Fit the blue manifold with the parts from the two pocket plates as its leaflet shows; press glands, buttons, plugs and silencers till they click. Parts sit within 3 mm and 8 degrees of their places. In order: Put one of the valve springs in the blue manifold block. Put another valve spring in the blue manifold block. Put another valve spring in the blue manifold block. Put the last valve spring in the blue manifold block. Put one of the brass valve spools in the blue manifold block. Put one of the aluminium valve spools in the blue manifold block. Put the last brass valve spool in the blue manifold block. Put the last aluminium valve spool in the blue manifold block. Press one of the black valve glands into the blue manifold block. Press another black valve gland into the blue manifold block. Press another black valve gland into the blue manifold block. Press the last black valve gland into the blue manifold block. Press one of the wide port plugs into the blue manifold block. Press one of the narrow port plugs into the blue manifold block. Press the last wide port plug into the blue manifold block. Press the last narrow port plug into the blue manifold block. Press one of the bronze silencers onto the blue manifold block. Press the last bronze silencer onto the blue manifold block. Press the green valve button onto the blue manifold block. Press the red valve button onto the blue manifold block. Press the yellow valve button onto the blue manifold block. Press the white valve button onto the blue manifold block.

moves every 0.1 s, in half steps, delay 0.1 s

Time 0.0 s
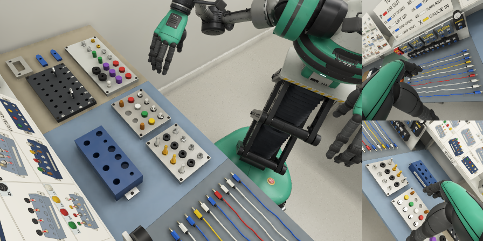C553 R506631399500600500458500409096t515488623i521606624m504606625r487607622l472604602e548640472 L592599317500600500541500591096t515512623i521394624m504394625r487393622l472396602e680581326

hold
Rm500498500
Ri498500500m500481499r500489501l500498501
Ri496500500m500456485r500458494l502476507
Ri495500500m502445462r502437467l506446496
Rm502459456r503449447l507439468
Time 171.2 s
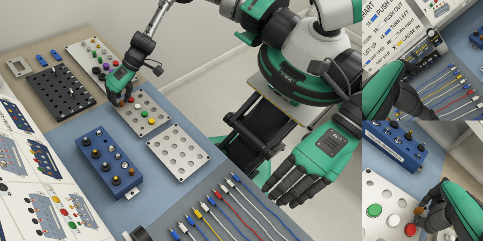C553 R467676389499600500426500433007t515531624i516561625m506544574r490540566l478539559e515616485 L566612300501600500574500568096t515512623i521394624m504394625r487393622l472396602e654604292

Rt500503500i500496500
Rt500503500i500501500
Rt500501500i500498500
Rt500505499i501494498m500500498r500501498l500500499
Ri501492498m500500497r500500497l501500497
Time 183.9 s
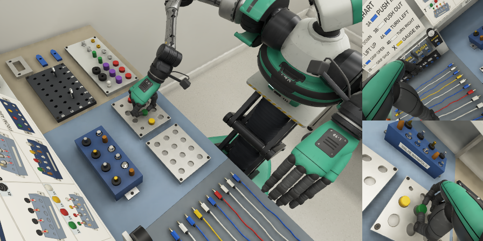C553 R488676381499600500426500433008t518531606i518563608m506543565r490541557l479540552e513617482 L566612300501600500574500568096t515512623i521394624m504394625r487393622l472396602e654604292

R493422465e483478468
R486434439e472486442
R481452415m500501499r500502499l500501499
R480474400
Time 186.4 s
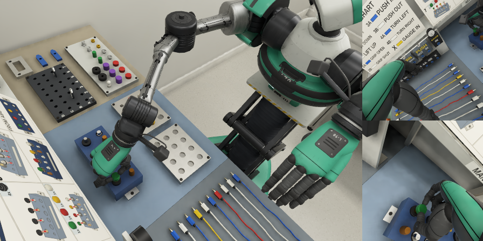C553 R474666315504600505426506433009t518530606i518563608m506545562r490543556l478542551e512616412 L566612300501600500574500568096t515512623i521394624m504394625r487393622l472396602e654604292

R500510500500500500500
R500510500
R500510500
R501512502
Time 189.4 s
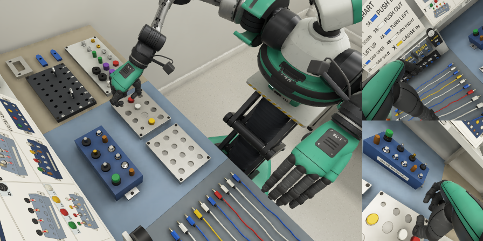C553 R474664385499600501426500433017t517525606i517569607m506544574r490541566l479539560e515615486 L566612300501600500574500568096t515512623i521394624m504394625r487393622l472396602e654604292

R501566563500500500500
R501570536499500498500
R500558513
R499542503
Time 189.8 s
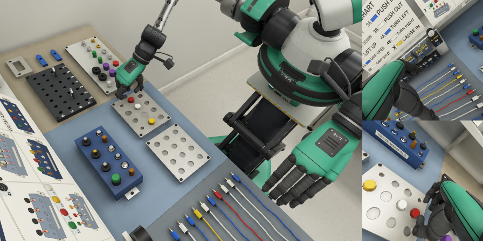C553 R474677396499600500426499433017t517525606i517569607m506544574r490541566l479539560e520615492 L566612300501600500574500568096t515512623i521394624m504394625r487393622l472396602e654604292

R500526500
R500512500
hold
hold
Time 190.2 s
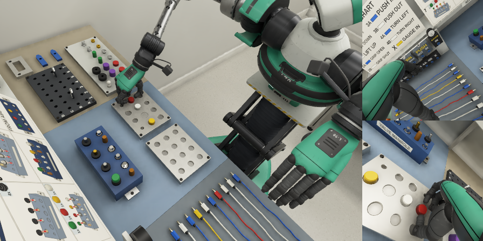C553 R474682396499600500426500433017t517525606i517569607m506544574r490541566l479539560e519616492 L566612300501600500574500568096t515512623i521394624m504394625r487393622l472396602e654604292

hold
Rt500505500i500495500
hold
hold
Ri500495500
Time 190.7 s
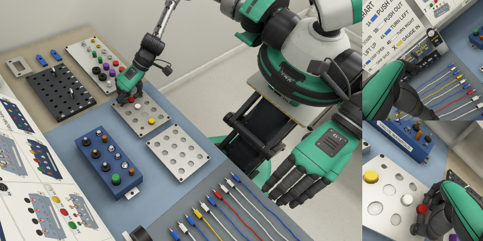C553 R474682396499600500426500433010t517529606i518565608m506544574r490541566l479539560e519616492 L566612300501600500574500568096t515512623i521394624m504394625r487393622l472396602e654604292

Rt500501500
Rt500498500i500499500
Rt500501499i500498498m500500498r500500499l500501499
Rt501504498i501496497m500500497r500500497l501500497
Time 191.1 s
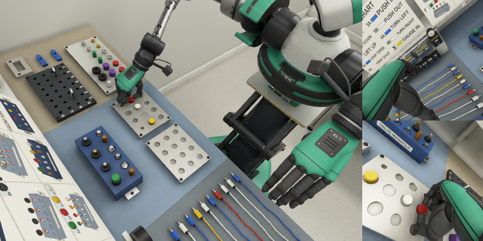C553 R474681396499600500426500433010t517528606i518563608m506544574r490541566l478539559e519616492 L566612300501600500574500568096t515512623i521394624m504394625r487393622l472396602e654604292

Rt501505498m500500497l501501497
Rt501506498i501494498m500500497r500500497
Rm500500497r500500497l501500498
Rm500500497l500500498
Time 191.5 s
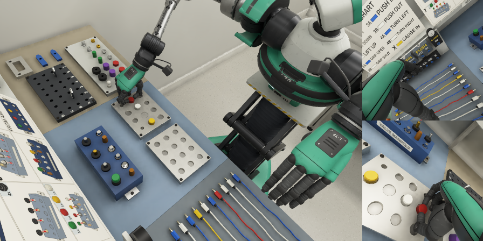C553 R474681396499600500426500433008t518530606i518563608m506544570r490541562l479540556e519616492 L566612300501600500574500568096t515512623i521394624m504394625r487393622l472396602e654604292

Rt500505498m500500497r500500497l500500498
R500496500i501493497m500500497l500500498
R500492500m500500497r500501497l500501498
R500478500
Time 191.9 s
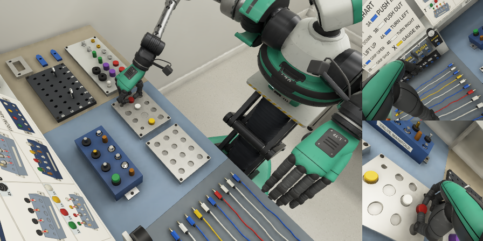C553 R474681396499600500426500433008t518531606i518563608m506544566r490541559l479540553e519616492 L566612300501600500574500568096t515512623i521394624m504394625r487393622l472396602e654604292

R500460500m500500497r500501498l500501498
R498438488
R497422468m500501498r499501498
R495426442e467494454
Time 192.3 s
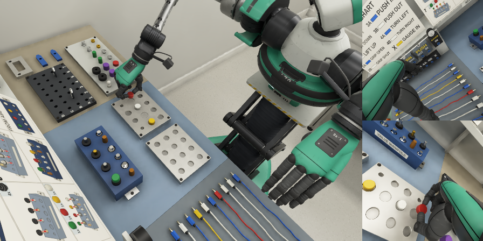C553 R474669393499600500426499433008t518531606i518563608m506544563r490542557l478541552e519615491 L566612300501600500574500568096t515512623i521394624m504394625r487393622l472396602e654604292

R491444417e455492431
R487468401
R487488392
R487496389
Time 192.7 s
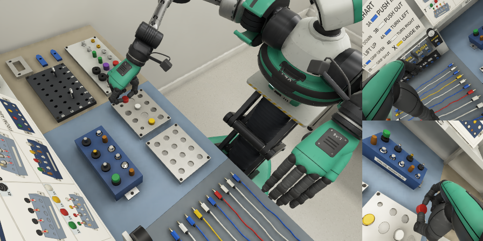C553 R471662374500600500426500433008t518531606i518563608m506545563r490542556l478541551e509614474 L566612300501600500574500568096t515512623i521394624m504394625r487393622l472396602e654604292

R487500389
R487500389
R487500389e486498390
R487500389e494494388
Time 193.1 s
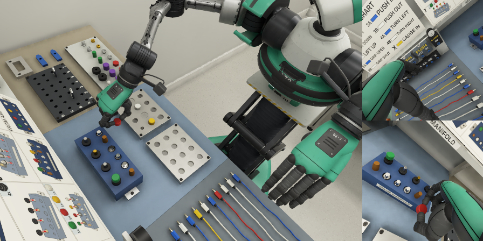C553 R469661351500600500426501433008t518531606i518563608m506545563r490542556l478541551e504615451 L566612300501600500574500568096t515512623i521394624m504394625r487393622l472396602e654604292

R486500390
R487502396
R489506409
R491512435
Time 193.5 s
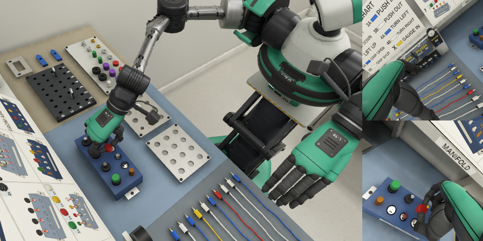C553 R466662330501600501426501433008t518531606i518563608m506545563r490542556l478541551e506615429 L566612300501600500574500568096t515512623i521394624m504394625r487393622l472396602e654604292

R495518464
R496516488
R497510499
hold
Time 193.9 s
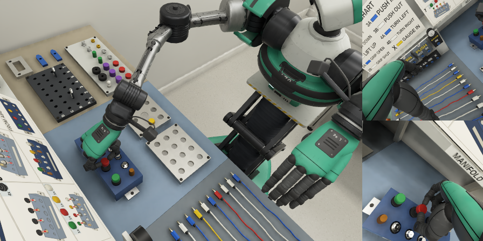C553 R465665325500600500426500433008t518531606i518563608m506545563r490542556l478541551e507616424 L566612300501600500574500568096t515512623i521394624m504394625r487393622l472396602e654604292

hold
hold
R500500500502500499500
R500502500505500497500
R500504500507500496500
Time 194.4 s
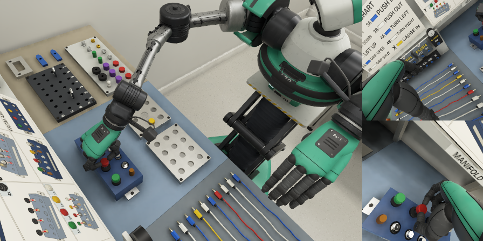C553 R465665325500600501426501433008t518531606i518563608m506545563r490542556l478541551e508616423 L566612300501600500574500568096t515512623i521394624m504394625r487393622l472396602e654604292

R502506499
R502508499
R500510500
R499510503
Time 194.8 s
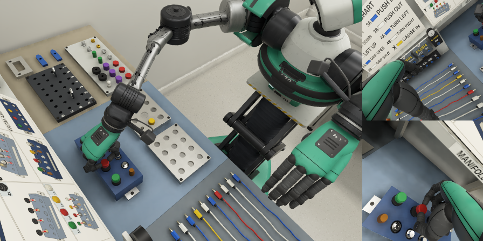C553 R465667325502600504426504433008t518531606i518563608m506545563r490542556l478541551e508617422 L566612300501600500574500568096t515512623i521394624m504394625r487393622l472396602e654604292

R499510503
R500510500
R500514500
hold
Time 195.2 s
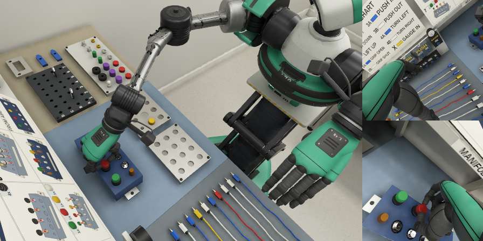C553 R465668325501600503426503433008t518531606i518563608m506545563r490542556l478541551e508618422 L566612300501600500574500568096t515512623i521394624m504394625r487393622l472396602e654604292

R498512501
hold
Rt498504498r500501500l500501499
hold
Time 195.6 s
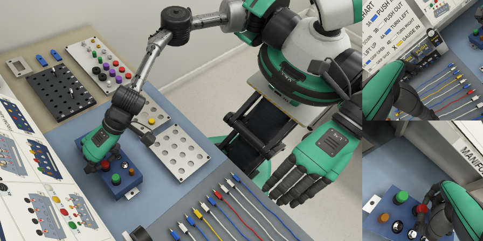C553 R465668325501600503426503433008t518531605i518563607m506545563r490542556l478541551e508618422 L566612300501600500574500568096t515512623i521394624m504394625r487393622l472396602e654604292

Rt499503499i501494498
R500508500t500501500i500498500l500500501
R500504500t500499500i500501500r500499500l500499501
R500502500t500498500
R498498501t500497500i500502500
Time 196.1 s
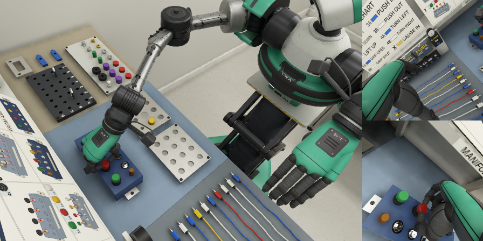C553 R465668325501600503426503433009t518530605i518564607m506545563r490542556l478541551e508618422 L566612300501600500574500568096t515512623i521394624m504394625r487393622l472396602e654604292

R499484503t500497501i500502500
R503470505t500496500i500504500
R513468520t500497500m500499503r500499502l501500501e490482528
R527476543i499502500m500499507r500499504l501498503e483484554
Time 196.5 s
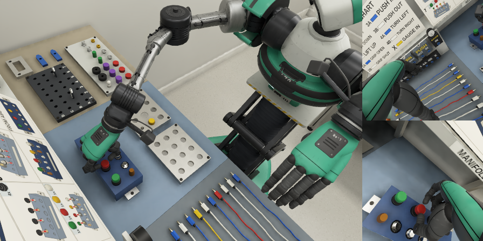C553 R466665326501600503426503433015t518526606i518567607m506545563r490542556l478541551e507616424 L566612300501600500574500568096t515512623i521394624m504394625r487393622l472396602e654604292

R540488567498500501500t499499501i499501500m500498507l501498505e479492585
R548496583m500500506r500499506l500500504e482498600
R553502594m500500505l501500503e488500603
R556500595500500500500r500500504e496500601
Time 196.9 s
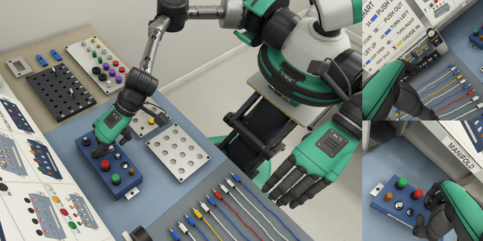C553 R474663340500600502426501433016t517525606i517569607m506543571r490540562l478540556e504615443 L566612300501600500574500568096t515512623i521394624m504394625r487393622l472396602e654605292

R557500592r500500502l500500502e503498597
R557502592500500500500m500500501r500500502l500500502e511500598
R555510593499500498500e517502593
R553520589497500499500e523504592
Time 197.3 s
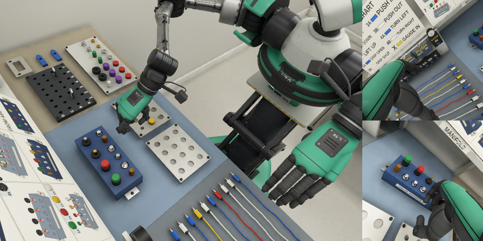C553 R485663359499600501426500433016t517525606i517569607m506543574r490540566l478539559e506615463 L566612300501600500574500568096t515512623i521394624m504394625r487393622l472396602e654604292

R546544575
R536566556
R522572534
R509560513
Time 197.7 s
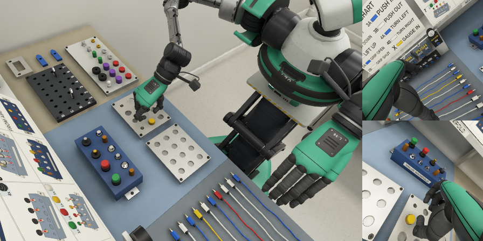C553 R494673373499600499426499433016t517525606i517569607m506543574r490540566l478539559e510618475 L566612300501600500574500568096t515512623i521394624m504394625r487393622l472396602e654604292

R502542504
R501528502
R500514500
hold
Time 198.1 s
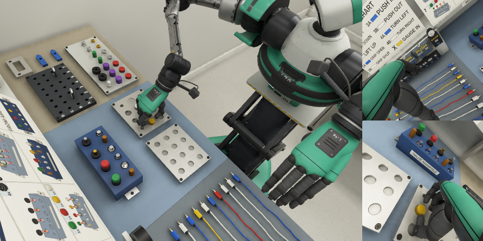C553 R494681374499600500426500433016t517525606i517569607m506543574r490540566l478539559e510619475 L566612300501600500574500568096t515512623i521394624m504394625r487393622l472396602e654604292

hold
hold
Rt501505500i501495500
hold
Ri501495500
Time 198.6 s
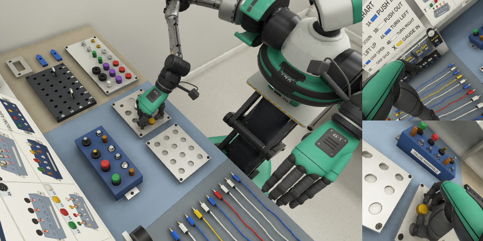C553 R494681374499600500426500433011t517528606i518565608m506543574r490540566l478539559e510620475 L566612300501600500574500568096t515512623i521394624m504394625r487393622l472396602e654604292

Rt500502500i500495500
Ri500498500
Rt500499499i500499499
Rt500502498i501497498m500500498r500501498l501500498
Rt500504497i501495497m500500497r500500497
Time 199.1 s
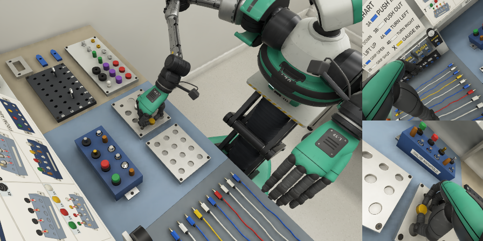C553 R494681373499600500426500433010t518529606i518563607m506543574r490540566l478539559e510619475 L566612300501600500574500568096t515512623i521394624m504394625r487393622l472396602e654604292

Rt500504498m500500497l501500497
Rt501505498i501494498m500500497r500500497
Rt500505499i501493498m500500497r500500497l501500498
Rm500500497r500500497l500500498
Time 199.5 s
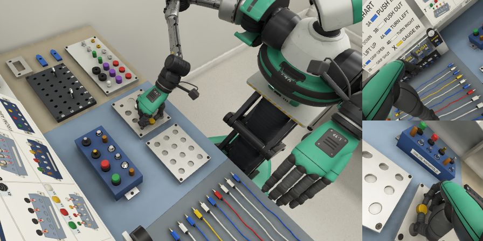C553 R494681373499600500426500433008t518530606i518563607m506543570r490540562l479539556e510619475 L566612300501600500574500568096t515512623i521394624m504394625r487393622l472396602e654604292

Rm500500497r500500497l500500498
R501498502
R501492502m500500497r500501497l500501498
R500482500
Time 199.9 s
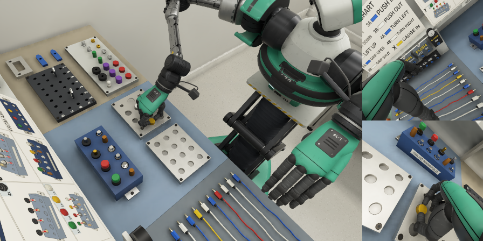C553 R495681374499600500426500433008t518530607i518562608m506543567r490540559l479539554e510619475 L566612300501600500574500568096t515512623i521394624m504394625r487393622l472396602e654604292

R499466498
R495448494t500505497m500501498r500501499l500501499
R484430486
R468426469e488476472
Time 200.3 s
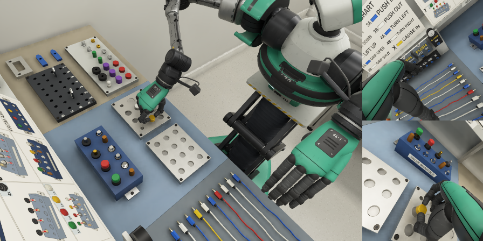C553 R494673373499600500426499433008t518530607i518562608m506544564r490541557l478541552e509617475 L566612300501600500574500568096t515512623i521394624m504394625r487393622l472396602e654604292

R454438450m500501499r499501499l500501499
R439458435
R431480428
R427492425
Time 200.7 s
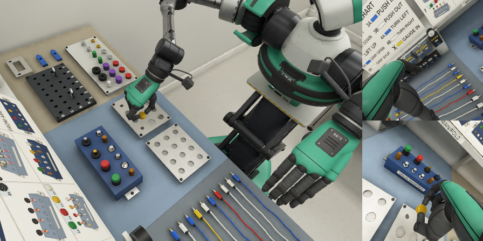C553 R483662362500600500426500433009t518530607i518562608m506545563r490542556l478542551e505615462 L566612300501600500574500568096t515512623i521394624m504394625r487393622l472396602e654604292

R427498425
R427500425e492498416
R426500423499500503500e499496411
R431500428e504498412
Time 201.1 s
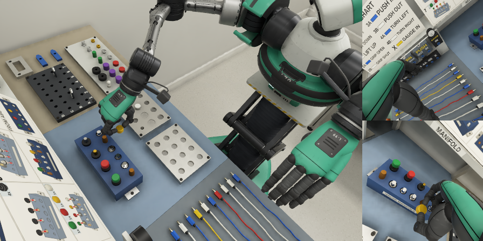C553 R468661347500600501426501433009t518530607i518562608m506545563r490542556l478542551e504614444 L566612300501600500574500568096t515512623i521394624m504394625r487393622l472396602e654604292

R441506438
R457512457
R475518477
R489516492
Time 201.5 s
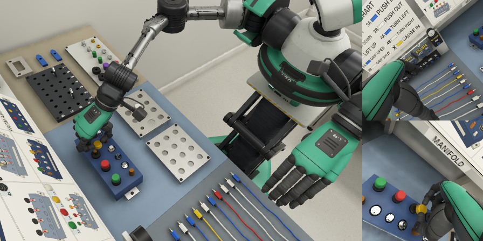C553 R457663335500600501426501433009t518530607i518562608m506545563r490542556l478542551e505616431 L566612300501600500574500568096t515512623i521394624m504394625r487393622l472396602e654604292

R497510499
hold
hold
hold
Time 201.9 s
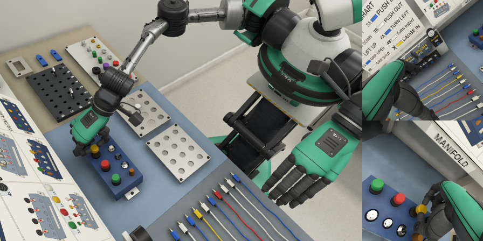C553 R457665335499600500426500433009t518530607i518562608m506545563r490542556l478542551e505616431 L566612300501600500574500568096t515512623i521394624m504394625r487393622l472396602e654604292

R500500500
R499502498502500499500
R499504498
R500506500
R501508502
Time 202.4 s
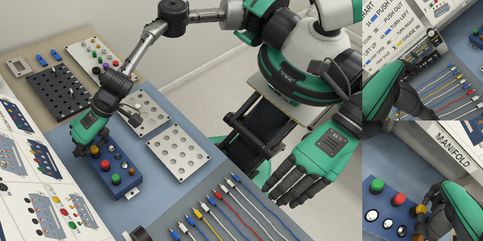C553 R456666335500600501426501433009t518530607i518562608m506545563r490542556l478542551e506616430 L566612300501600500574500568096t515512623i521394624m504394625r487393622l472396602e654604292

R501510502
R500510500
R500510500
R500510500
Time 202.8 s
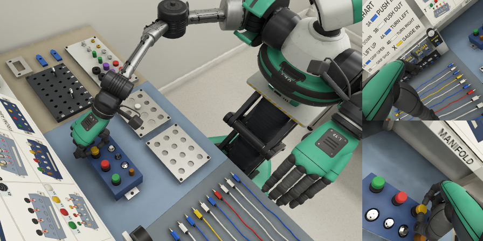C553 R456667335500600501426500433009t518530606i518562608m506545563r490542556l478542551e506617430 L566612300501600500574500568096t515512623i521394624m504394625r487393622l472396602e654604292

R501514502
R500516500t499504498i501493496r500501499
hold
hold
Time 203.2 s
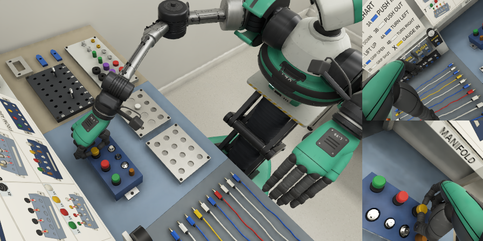C553 R457668335499600501426500433009t518531606i518563607m506545563r490543556l478542551e506618430 L566612300501600500574500568096t515512623i521394624m504394625r487393622l472396602e654604292

hold
R498506501t500502499i501496498
R498504501t500501500i500499500
R498500501t500499500i500501500
R500496500t500498500i500502500
R501484502t500497501i500502500
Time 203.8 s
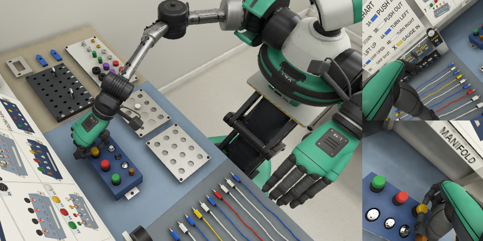C553 R457668335499600501426500433010t518530606i518564607m506545563r490543556l478542551e506618430 L566612300501600500574500568096t515512623i521394624m504394625r487393622l472396602e654604292

R504472507t500497500i500503500
R512470528t499496500i499504500m500499503r500499502l500499501
R523478553m500499506r500498506l501497503e489486565
R534490579r500499504l500499504e490490593
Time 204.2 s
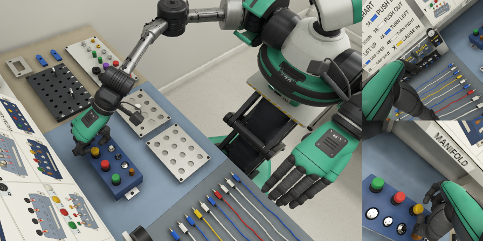C553 R458663338499600501426500433015t517526606i517568607m506544564r490542557l478541551e504616437 L566612300501600500574500568096t515512623i521394624m504394625r487393622l472396602e654604292

R542496593m500500506r500497504l501499503e496494606
R545500600m500500506r500499505l501499505e505498613
R546500602e513498611
R546502602r500501503l500500504e521498609
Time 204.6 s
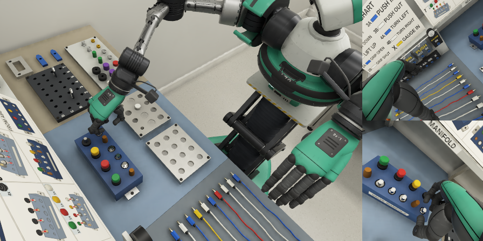C553 R466662357499600500426499433017t517525606i517569607m506544572r490540563l479539557e505615460 L566612300501600500574500568096t515512623i521394624m504394625r487393622l472396602e654605292

R545500600m500500501r500500502l500500502
R545510600499500498500r500500501
R544522597
R538546582
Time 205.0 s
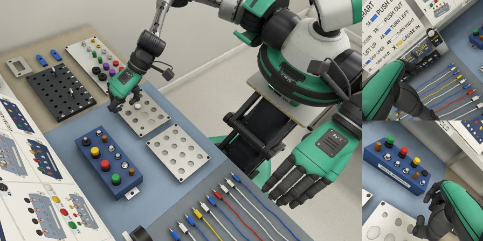C553 R476664377498600499426498433017t517525606i517569607m506544574r490540566l479539560e512615481 L566612300501600500574500568096t515512623i521394624m504394625r487393622l472396602e654605292

R530566561
R516572535
R507562514
R502544504
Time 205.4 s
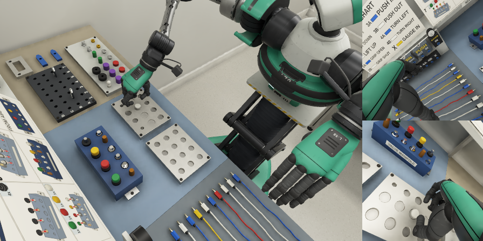C553 R481676388499600500426499433017t517525606i517569607m506544574r490540566l479539560e517616488 L566612300501600500574500568096t515512623i521394624m504394625r487393622l472396602e654605292

R501526502
hold
R500504500
R500500500
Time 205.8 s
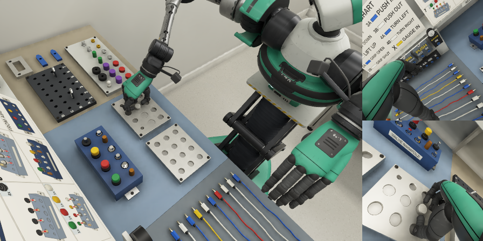C553 R481681389499600500426499433017t517525606i517569607m506544574r490540566l479539560e516617488 L566612300501600500574500568096t515512623i521394624m504394625r487393622l472396602e654604292

hold
Rt500502500i500498500
Rt501505500i501495500
hold
Ri500495500
